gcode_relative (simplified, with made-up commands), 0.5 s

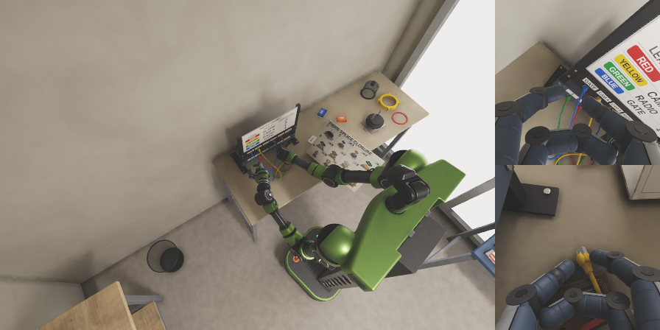R 674 -260 872, -12 -55 -82, -99 3 12, 0, tips 0 -12 149, 12 22 148, -12 -21 98. L 661 95 1151, 81 -21 -55, 14 -83 53, 0, tips 0 13 146, 12 -21 146, -12 22 97. Base. Camera 146 537 2552, 35 -27 -89, -68 -73 -5

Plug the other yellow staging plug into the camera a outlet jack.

T1 G91 G1 X-0.6 Y0.7 Z0.0 A0.0 B0.0 C-0.2 S4.8
T1 M100 (thumb) 0.0 -12.1 1.8
T1 M100 (index) 0.0 -1.2 -2.1
T2 G91 G1 X-0.3 Y0.1 Z0.2
